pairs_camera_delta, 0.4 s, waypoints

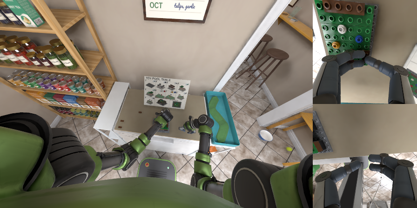R 243 224 852, 0 54 84, 99 11 -7, 15, tips 0 -17 129, 12 16 131, -12 16 131. L 77 141 946, 0 52 85, 11 -85 52, 0, tips 0 8 129, 12 -8 131, -12 -8 131. Base. Camera 946, 0 -54 -84

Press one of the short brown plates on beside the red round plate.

R: position x=+0 y=+0 z=-1 grip=+1 thumb thumb_x=+0 thumb_y=+0 thumb_z=+0 index index_x=+0 index_y=+0 index_z=+0 middle middle_x=+0 middle_y=+0 middle_z=+0 | L: position x=+0 y=+0 z=-1 rotation rx=-0.1 ry=-0.1 rz=+0.0 thumb thumb_x=+0 thumb_y=-7 thumb_z=-5 index index_x=+0 index_y=+7 index_z=-3 middle middle_x=+0 middle_y=+7 middle_z=-3 | base forward=+0 left=+0 turn_left=+0.0
